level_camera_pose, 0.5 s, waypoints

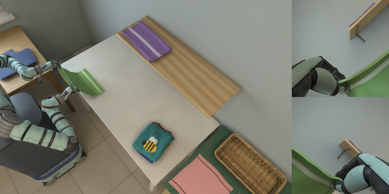R -441 1110 717, 49 69 53, 54 -72 44, 0, tips 12 30 105, 17 40 105, 3 39 106. L -601 1110 907, 61 69 39, -54 72 -44, 0, tips 13 -30 106, 18 -42 105, 4 -40 105. Base. Camera 1276, 0 86 51, 100 0 0
R390778429549569553554428544000t500500500i500500500m500500500 L350777477561569539446572456000t500500500i500500500m500500500 B500500500

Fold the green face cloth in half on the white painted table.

R390775429550569552553428544000t503521492i500489495m501494497 L350775477561569539446572456000t502478491i499514494m500505497
